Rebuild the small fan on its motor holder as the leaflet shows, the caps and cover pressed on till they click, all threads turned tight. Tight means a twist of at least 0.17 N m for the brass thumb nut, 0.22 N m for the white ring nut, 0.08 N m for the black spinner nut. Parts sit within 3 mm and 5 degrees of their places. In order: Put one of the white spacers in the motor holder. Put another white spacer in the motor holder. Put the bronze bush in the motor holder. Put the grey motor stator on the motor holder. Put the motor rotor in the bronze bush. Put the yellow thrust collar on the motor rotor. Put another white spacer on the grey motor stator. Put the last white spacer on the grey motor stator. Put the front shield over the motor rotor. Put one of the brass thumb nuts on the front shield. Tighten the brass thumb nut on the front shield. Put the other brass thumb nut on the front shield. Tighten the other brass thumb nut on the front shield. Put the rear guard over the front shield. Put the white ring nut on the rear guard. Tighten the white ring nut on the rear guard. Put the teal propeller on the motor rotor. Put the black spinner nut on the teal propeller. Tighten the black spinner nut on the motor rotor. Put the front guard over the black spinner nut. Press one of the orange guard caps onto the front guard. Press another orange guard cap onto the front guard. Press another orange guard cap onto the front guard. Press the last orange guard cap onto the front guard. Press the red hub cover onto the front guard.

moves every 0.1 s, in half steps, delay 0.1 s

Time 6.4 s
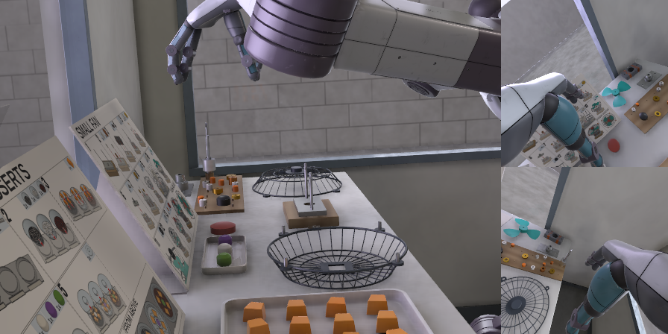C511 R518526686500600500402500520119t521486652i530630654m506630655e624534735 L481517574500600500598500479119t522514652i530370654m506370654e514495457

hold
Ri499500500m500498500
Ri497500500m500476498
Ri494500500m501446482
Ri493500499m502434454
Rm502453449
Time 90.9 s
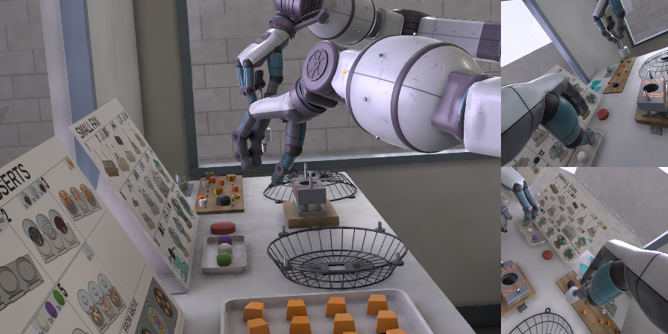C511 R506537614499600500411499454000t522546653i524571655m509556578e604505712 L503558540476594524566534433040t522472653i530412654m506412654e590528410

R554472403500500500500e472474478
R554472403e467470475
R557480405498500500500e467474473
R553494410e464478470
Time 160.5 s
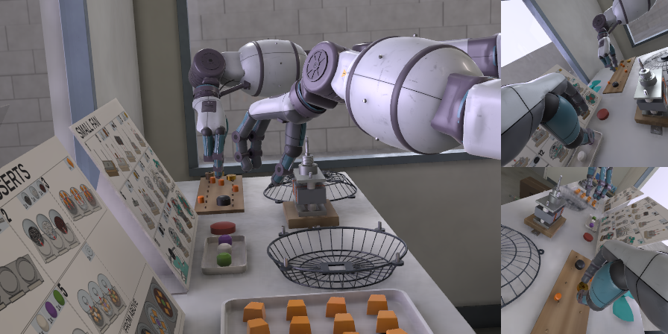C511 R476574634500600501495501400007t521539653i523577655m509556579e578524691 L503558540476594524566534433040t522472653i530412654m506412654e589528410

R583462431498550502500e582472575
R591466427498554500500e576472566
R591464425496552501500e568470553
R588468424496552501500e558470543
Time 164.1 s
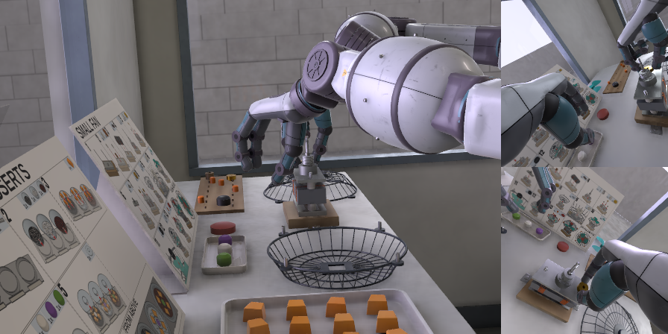C511 R524564594498600500400498497007t521539653i524577654m509556578e593509705 L503558540476594524566534433040t522472653i530412654m506412654e589528410

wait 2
Rt502507498i501494498
Rt500501500i500500501
Rt500499500i500501500
hold
Rt500499500i500500499
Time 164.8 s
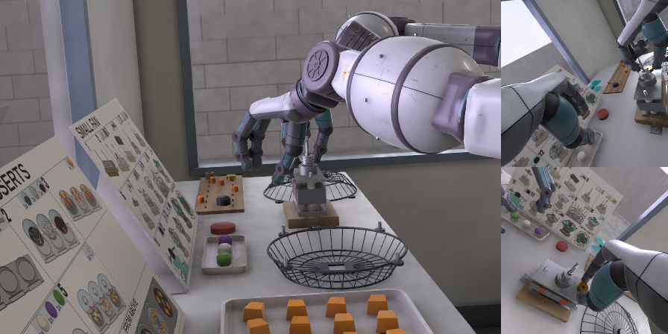C511 R524564594498600501400498497010t521537653i523579655m509556578e593508704 L503558540476594524566534433040t522472653i530412654m506412654e590528410

Rt500499500i500501500
Rt500495500i499505500m500500501
Rt501493500i499506500m500499506
Rt500495500m500499507
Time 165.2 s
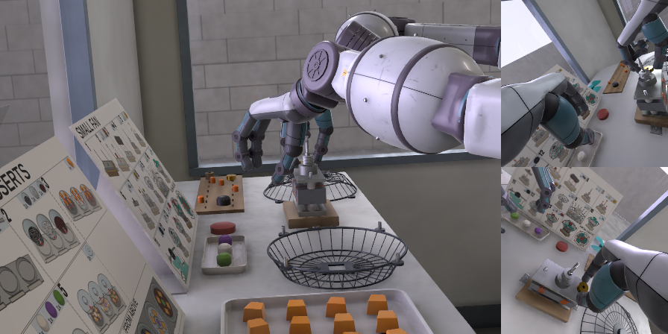C511 R524564594498600501400498497014t521534653i523582655m509556579e593509704 L503558540476594524566534433040t522472653i530412654m506412654e590528410

Rm500500507
R498500500500500498500m500501505
R498500500499500496500m500501504
hold
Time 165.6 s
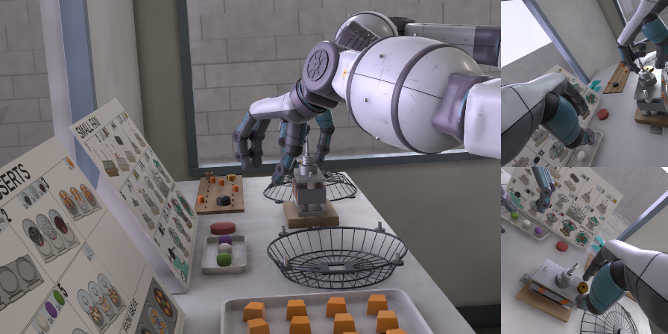C511 R524564594499600501400499497020t521530653i523585655m509556587e593509704 L503558540476594524566534433040t522472653i530412654m506412654e590528410

Rm500500503
hold
hold
R499500531m500499502e525494518
R495500556
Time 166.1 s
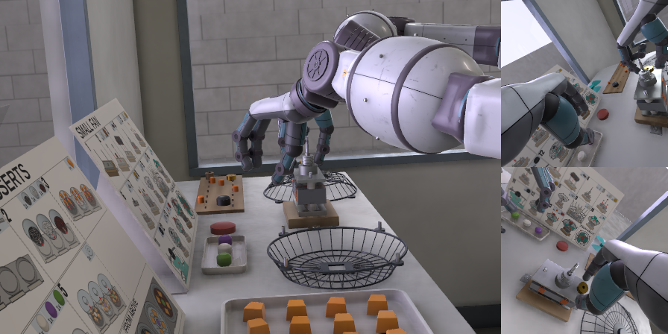C511 R524564594500600501400500496020t521530653i523585655m509556591e593508704 L503558540476594524566534433040t522472653i530412654m506412654e590528410

R480500538
R466500494m500500501
R471502452t501500500
R489502435e448492460
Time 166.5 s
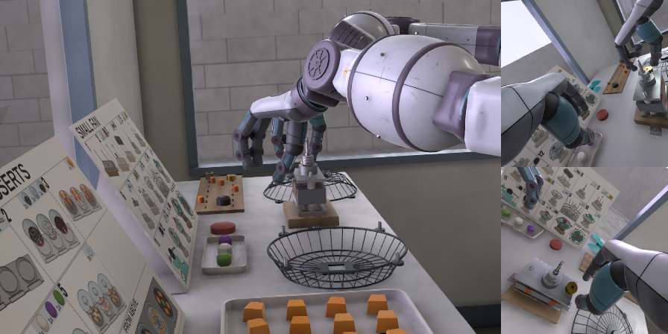C511 R520564599500600500400500497019t521530653i523585655m509555592e596508707 L503558541476594524566534433040t522472653i530412654m506412654e590528410

R518500440e462488470
R539496455t511508500
R549498488t508511500
R548502520t502504500
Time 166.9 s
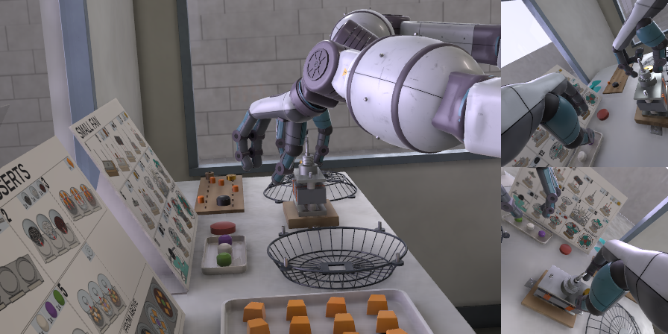C511 R526564589500600501400500496019t523531653i523585655m509555593e589507701 L503558540476594524566534433040t522472653i530412654m506412654e590528410

R529502550t499500500
R507500564
R482502562
R465500543i500491499e523500518
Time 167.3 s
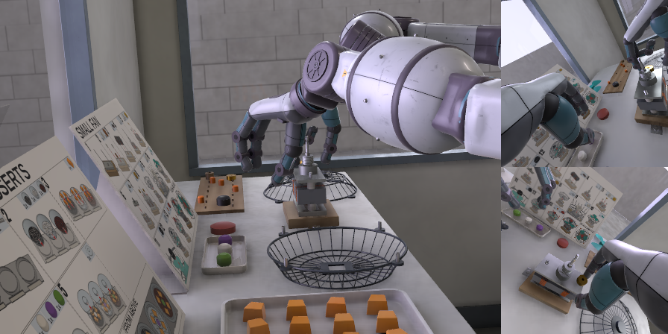C511 R528564598500600501400500496021t522531653i522590655m509555593e596508707 L503558540476594525566534433040t522472653i530412654m506412654e590528410

R453500508i500497500e488496492
R452500478i500499500e465494476
R469502451i500501500e448492460
R491500439
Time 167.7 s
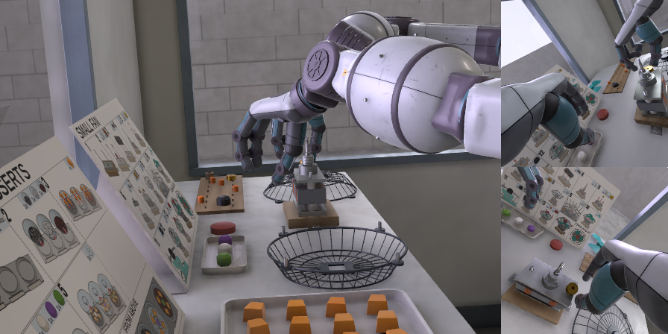C511 R519564597501600501400501497021t517529653i523585655m509555593e593508705 L503558540476594524566534433040t522472653i530412654m506412654e589529410

R520498442
R539500455t511508500
R546500486t508510499
R546502518t502503500
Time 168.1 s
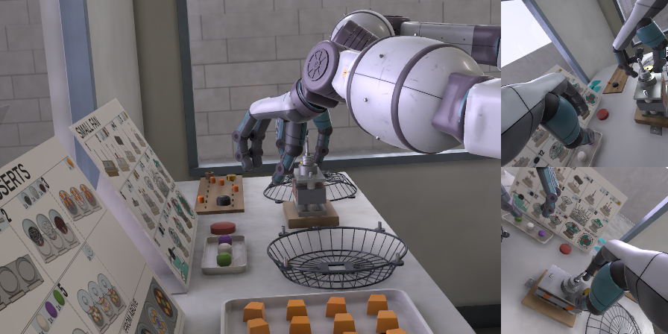C511 R525564589500600501400500496019t523531653i523585655m509555593e589508701 L503558540476594524566534433040t522472653i530412654m506412654e590528410

R531500549t499500500e550502540
R509500563e556502543
R484502562i499493499e547502535
R465500543t499499500i500490499e523500516
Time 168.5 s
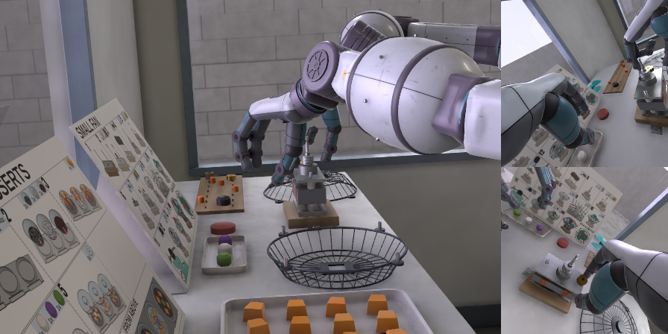C511 R528564599500600500400500496019t522531653i522588655m509555593e598508709 L503558540476594524566534433040t522472653i530412654m506412654e589529410

R453500508i500497500
R452500478
R469502451i500501500
R491500439
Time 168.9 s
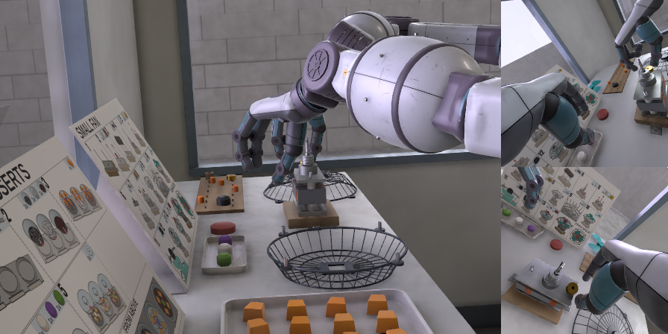C511 R519564597501600501400501497021t517528653i523585655m509555593e593508705 L503558540476594524566534433040t522472653i530412654m506412654e590528410

R520500442e462490470
R537500455t510508500
R547500488t508510500
R546500518t502503500
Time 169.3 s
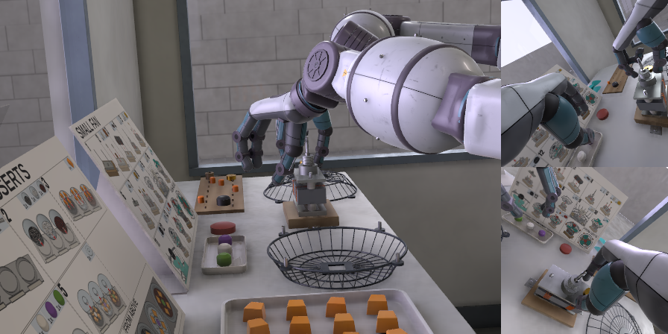C511 R525564589500600501400500496019t522531653i523585655m509555593e589507701 L503558540476594524566534433040t522472653i530412654m506412654e590529410

R531500549t499500500
R509498563
R482502562
R465500543i500490499e523498516
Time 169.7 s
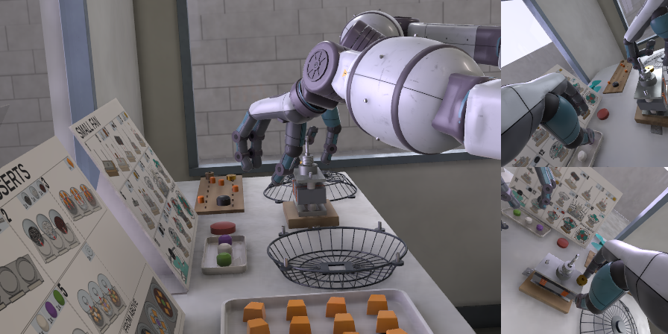C511 R528564600500600500400500496020t522531653i523588655m509555593e598509709 L503558540476594524566534433040t522472653i530412654m506412654e589529410

R453500508i500497500
R452500478
R469504451i500501500
R491500439
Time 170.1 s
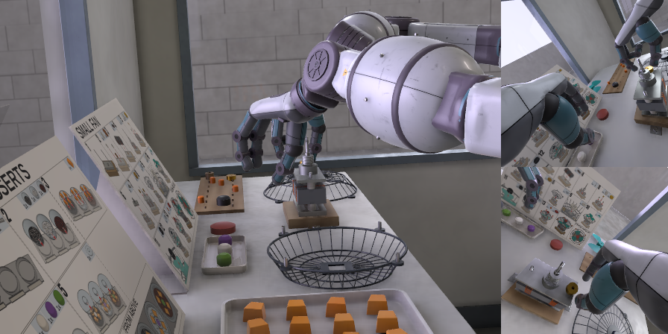C511 R519564597500600501400501497021t517529653i523585655m509555593e593508705 L503558540476594524566534433040t522472653i530412654m506412654e590528410

R520498442e462492470
R539498455t511507500e479490481
R546500486t509510499e505496503
R546502518t502503500e531498527
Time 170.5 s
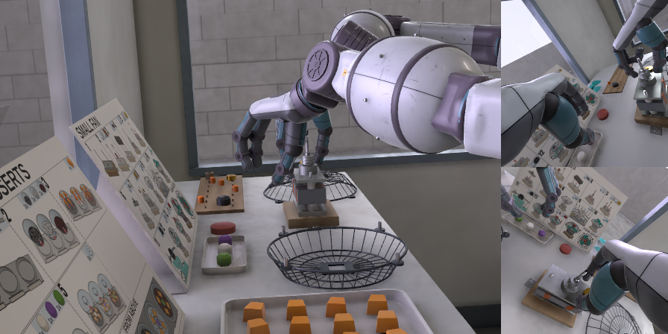C511 R524564589500600501400500496020t522530653i523585655m509555593e588507701 L503558540476594524566534433040t522472653i530412654m506412654e589529410

R529500550t499500500
R509500563
R484500562
R465500543i500491499
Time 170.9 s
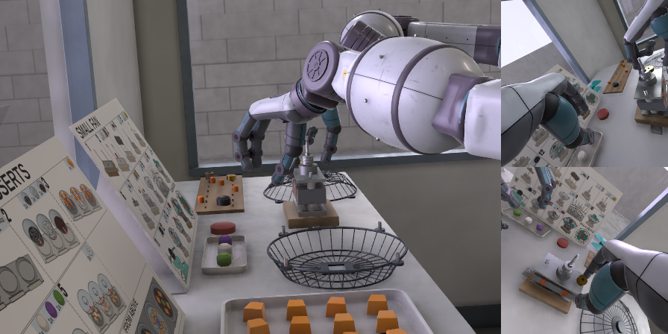C511 R528564600500600500400500496020t522531653i523588655m509555593e598508709 L503558540476594524566534433040t522472653i530412654m506412654e589529410

R453500508
R452502478i500499500
R469502451i500501500e451490464
R491500439e448490458
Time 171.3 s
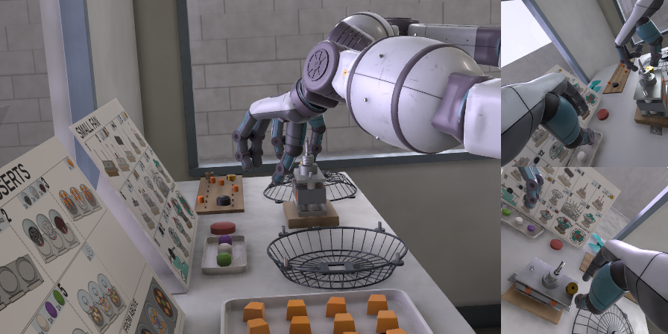C511 R520564599500600500400500497019t521531653i523584655m509555593e596509707 L503558541476594524566534433040t522472653i530412654m506412654e589529410

R520498442e462492470
R539500455t510508500e479498483
R546500486t508510499e505496503
R546500518t502503500e531498527
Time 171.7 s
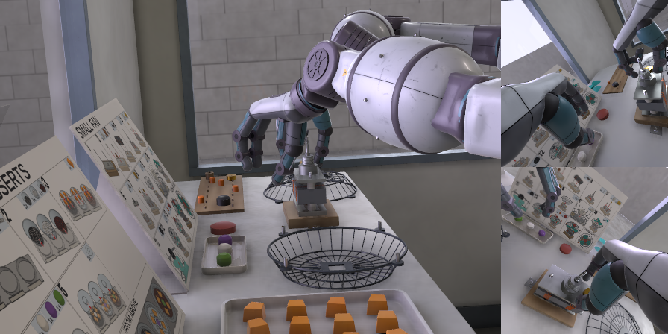C511 R525564589500600501400500496018t522531653i523585655m509555593e589507701 L503558540476594524566534433040t522472653i530412654m506412654e590528410

R531500549t499500500
R509500563
R482502562i499493499
R465500543i500490499
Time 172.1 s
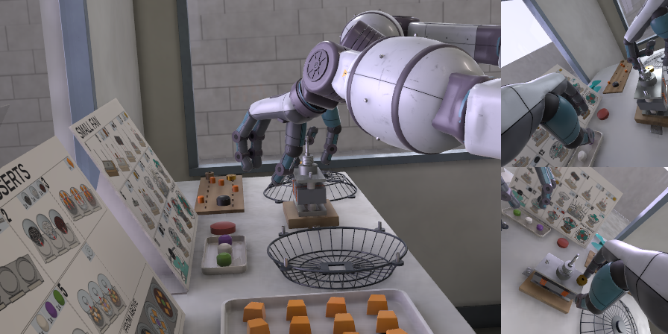C511 R528564600500600500400500496019t522531653i522588655m509555593e598509709 L503558540476594524566534433040t522472653i530412654m506412654e590528410

R453500508t500499500i500496499
R453502476i500499500e463492472
R469502451i500501500
R491498439
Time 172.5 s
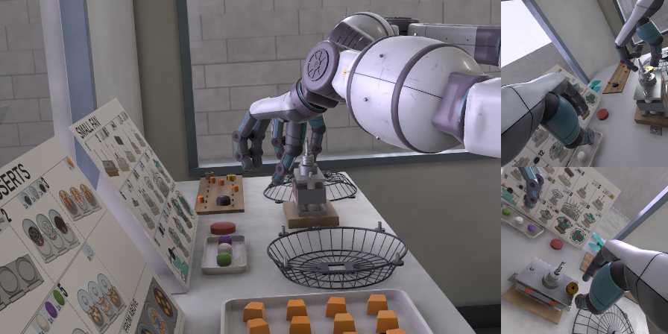C511 R520564598500600500400500497019t521530653i523584655m509555593e596509707 L503558541476594524566534433040t522472653i530412654m506412654e590528410

R521500444
R537500455t510509500
R547500488t508510499e507494507
R546500518t502503500
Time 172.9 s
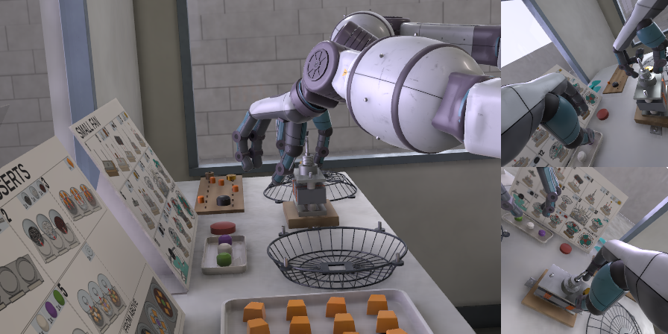C511 R524564589500600501400500496019t522530653i523585655m509555593e588508701 L503558540476594524566534433040t522472653i530412654m506412654e590528410

R531498549t499500500
R509500563
R482502562t498499500
R465502545i500490499e523502516
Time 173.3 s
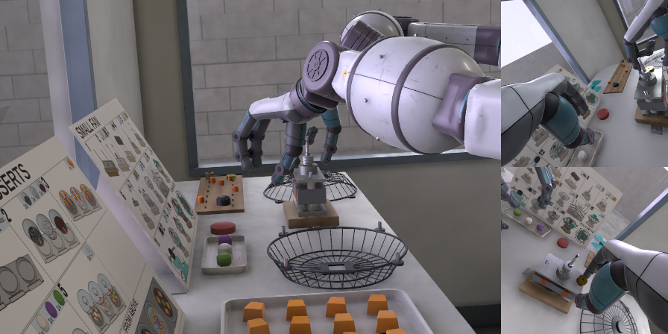C511 R528564599500600500400500496019t522531653i523587655m509555593e598509709 L503558540476594524566534433040t522472653i530412654m506412654e589528410

R453500508i500497500e488496492
R454500478e465496476
R469500451i500501500e448494460
R491500439e448492458
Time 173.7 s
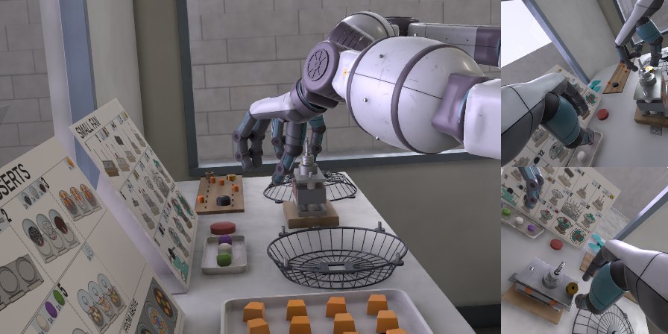C511 R520564599500600500400500496019t521531653i523585655m509555593e596508707 L503558540476594524566534433040t522472653i530412654m506412654e589529410

R518500442t504502500e462492470
R534502451t511508500
R528502473t509510499
Rt502503500
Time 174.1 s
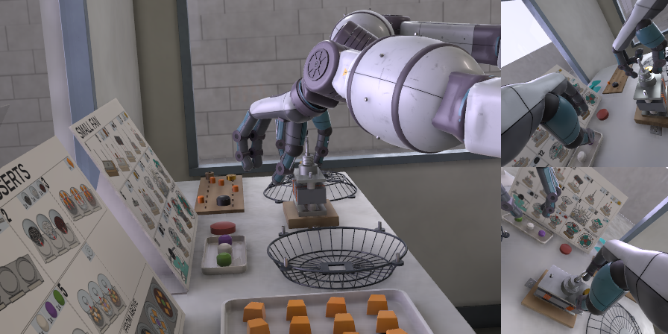C511 R524564589500600501400500497019t522530653i523585655m509555593e588507701 L503558540476594524566534433040t522472653i530412654m506412654e590528410

Rt499500500
hold
hold
R518500513t499499500
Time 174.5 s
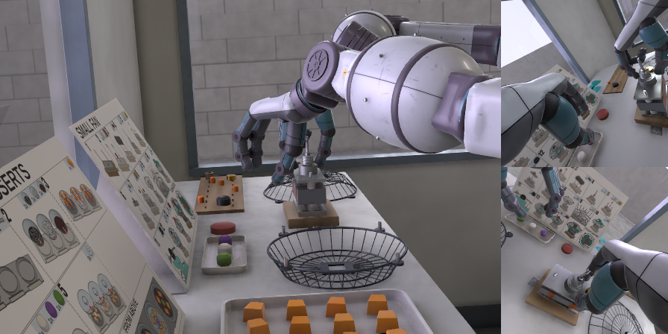C511 R524564589500600500400500497018t522531653i523585655m509555593e588507700 L503558541476594524566534433040t522472653i530412654m506412654e590528410

R533500529
R531500551
R509500561
R484502560i499493499e544500533
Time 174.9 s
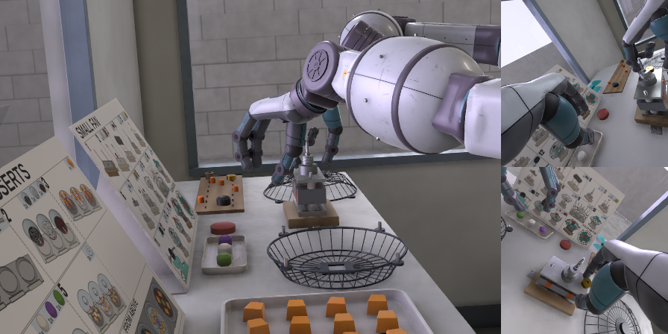C511 R528564596499600501400499496023t521531653i522593656m509555593e596509707 L503558540476594525566534433040t522472653i530412654m506412654e590528410

R465500543i500490499
R453498508i500497499 L500500500
R452500478
R469502451i500501500
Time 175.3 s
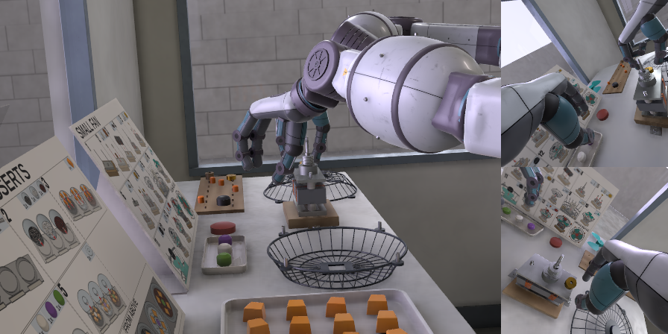C511 R521564600500600500400500497018t521531653i523584654m509555593e596508707 L503558541476594524566534433040t522472653i530412654m506412654e589529410

R491502439e448490458
R520500442
R539500455t511508500
R546502486t509510499
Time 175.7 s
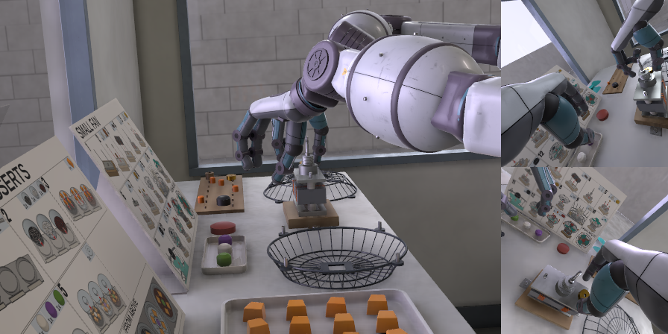C511 R523564590500600501400500496021t520529653i523585655m509555593e588507701 L503558541476594524566534433040t522472653i530412654m506412654e589528410

R546500518t502503500
R531500549t499500500
R509500563e556502543
R482502562t499499500
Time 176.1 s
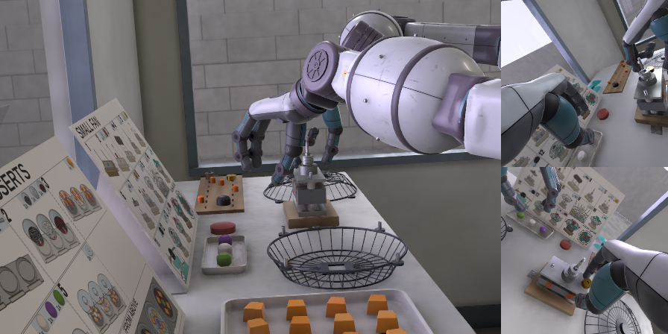C511 R528564596499600501400499496022t522531653i522593656m509555593e596508707 L503558540476594524566534433040t522472653i530412654m506412654e590528410

R465500543i500490499
R453500508i500497500
R452502478
R469502451i500501500
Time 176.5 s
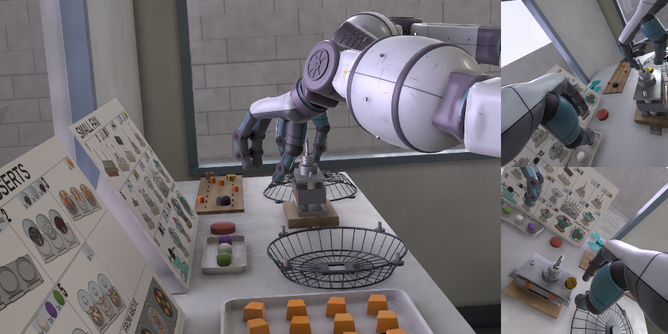C511 R521564600500600500400500497018t522531653i523584655m509555593e596509707 L503558541476594524566534433040t522472653i530412654m506412654e589528410

R491500439e448488458
R520498442
R539498455t511508500
R546500486t509510500
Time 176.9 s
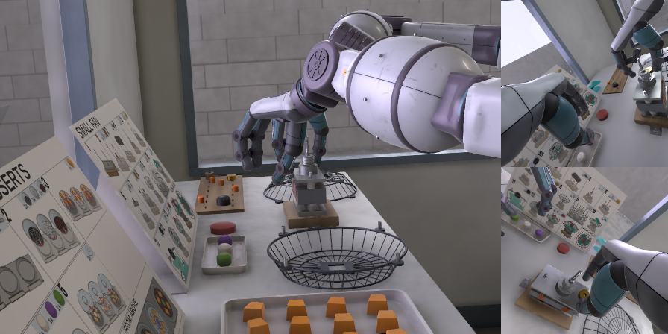C511 R523564590500600501400500496021t521529653i523585655m509555593e588507701 L503558541476594524566534433040t522472653i530412654m506412654e589528410

R546500518t502503500
R531500549t499500500
R509500563t498499500e556502543
R482502562t498499500
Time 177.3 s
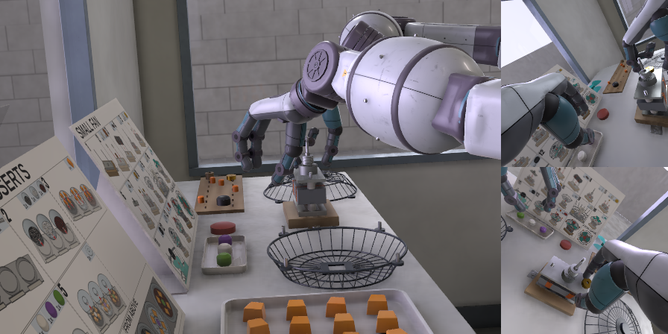C511 R529564594499600500400499496022t523532653i523594656m509555593e593508704 L503558540476594525566534433040t522472653i530412654m506412654e590528410

R465500543i500490499
R453500508i500497500
R452502478
R469502451i500501500e448492460
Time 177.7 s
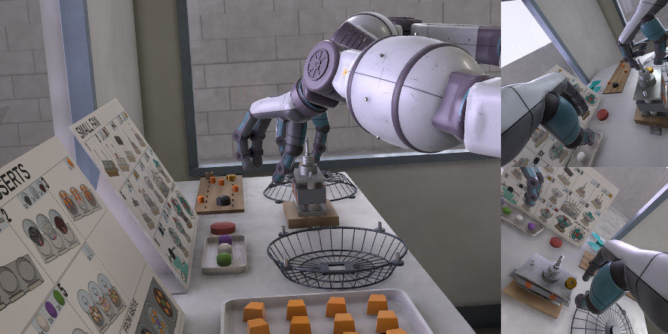C511 R522564601500600500400500497018t521531653i523584655m509555593e598509708 L503558541476594524566534433040t522472653i530412654m506412654e589528410

R491500439e448490458
R520498442e462492470
R539498455t511508500e479496481
R546500486t510510499e505496503
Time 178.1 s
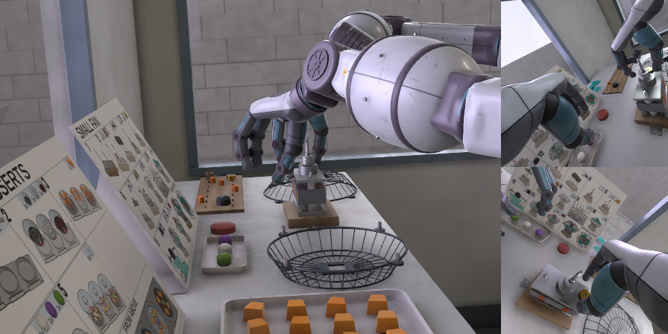C511 R523565590500600501400500496021t520529653i523585655m509555593e588507701 L503558541476594524566534433040t522472653i530412654m506412654e589529410

R546500518t503503500
R531500549t499500500
R509500563
R482502562t498499500
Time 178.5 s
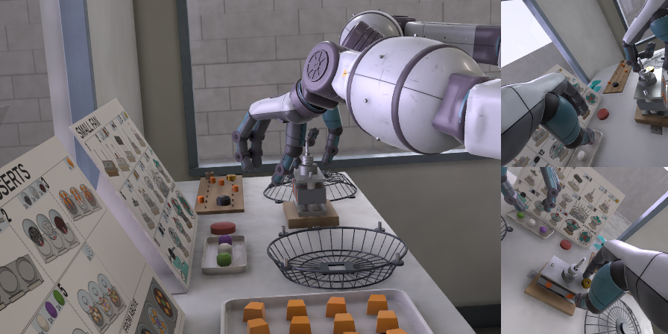C511 R528564596499600501400499496022t522532653i522593656m509555593e596508707 L503558540476594525566534433040t522472653i530412654m506412654e590528410

R465502545i500490499
R453500508i500496499e488496492
R454500478i500499500e465494476
R469500451i500501500e448492460
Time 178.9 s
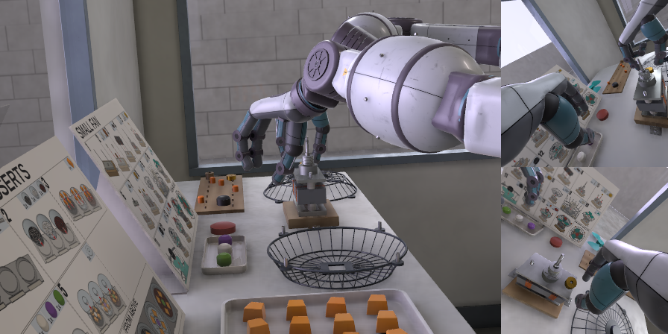C511 R521564600500600500400500497018t521531653i523584654m509555593e596508707 L503558541476594524566534433040t522472653i530412654m506412654e589529410

R491500439e448496460
R518498442t504502500e459490464
R539500455t511508500
R546500486t509510499
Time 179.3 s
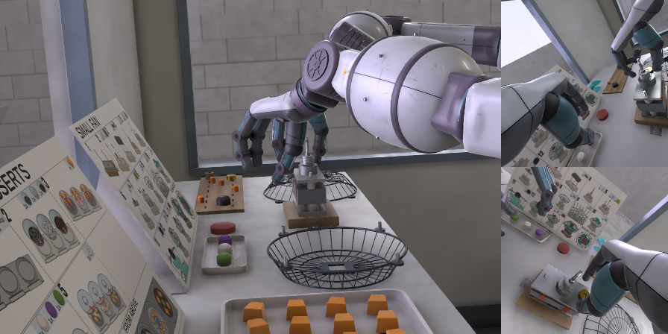C511 R522564591500600500400500496023t519527654i523585655m509555593e589507701 L503558541476594524566534433040t522472653i530412654m506412654e589529411

R546502518t502503500
R529500550t499500500
R509500563
R484502562e547500535
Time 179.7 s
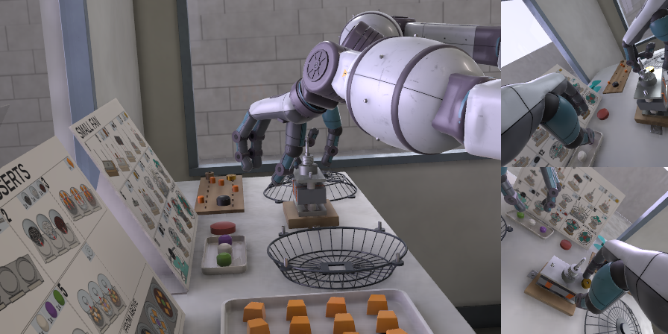C511 R528564594499600500400499496022t523532653i523593656m509555593e593508704 L503558540476594525566534433040t522472653i530412654m506412654e590529410

R465502545t499499500i500490499
R453498510i500497500
R452500478i500499500
R469500451i500501500
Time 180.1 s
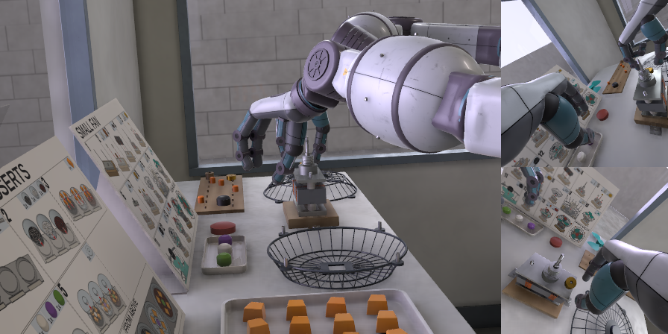C511 R521564600500600500400500497018t522531653i523584655m509555593e596508707 L503558541476594524566534433040t522472653i530412654m506412654e589528410

R491502439
R520500442e462492470
R539500453t511507500e476490478
R546500484t512510500e505496505
